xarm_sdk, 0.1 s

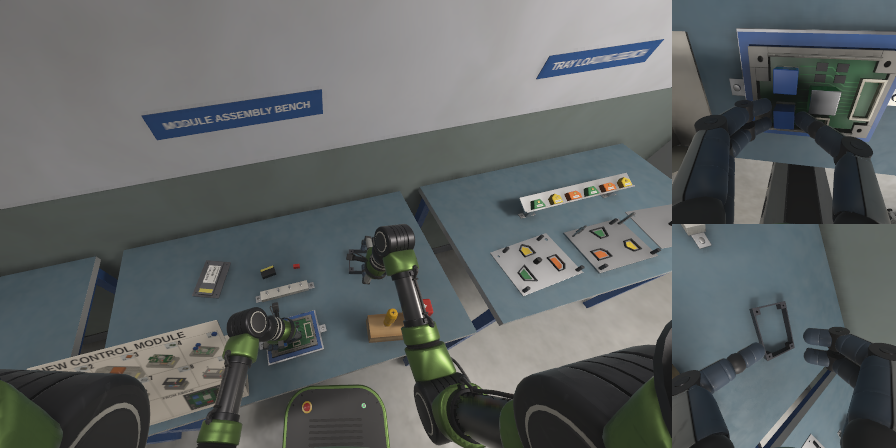R 521 -102 190, 58 16 -80, 81 -16 56, 38, tips 0 -28 129, 12 27 131, -12 27 131. L 304 162 49, -2 10 -99, 18 -98 -10, 25, tips 0 20 144, 12 -22 147, -12 -21 147. Base. Camera 104 -1 968, 58 -1 -82, -2 -100 0
right.set_servo_cartesian([521.0, -101.7, 190.4, 145.0, -12.6, 87.9])
right.set_gripper_position(255)
right.move_thumb(0.0, -27.9, 129.5)
right.move_index(11.5, 27.0, 130.9)
right.move_middle(-11.5, 27.2, 130.9)
left.set_servo_cartesian([304.1, 162.0, 48.9, -174.1, 0.0, 10.6])
left.set_gripper_position(168)
left.move_thumb(0.0, 20.5, 143.5)
left.move_index(11.5, -22.1, 146.6)
left.move_middle(-11.5, -20.9, 146.6)
base.move(0.0, 0.0, 0.0)

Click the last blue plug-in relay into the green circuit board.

right.set_servo_cartesian([520.9, -101.9, 190.3, 145.0, -12.6, 87.9])
right.set_gripper_position(253)
right.move_index(11.5, 26.9, 131.0)
right.move_middle(-11.5, 27.1, 131.0)
left.set_servo_cartesian([304.2, 162.2, 65.4, -173.8, -0.4, 10.6])
left.set_gripper_position(172)
left.move_thumb(0.0, 21.0, 143.6)
left.move_index(11.5, -21.7, 146.5)
left.move_middle(-11.5, -20.5, 146.5)
base.move(0.2, 0.0, 0.0)
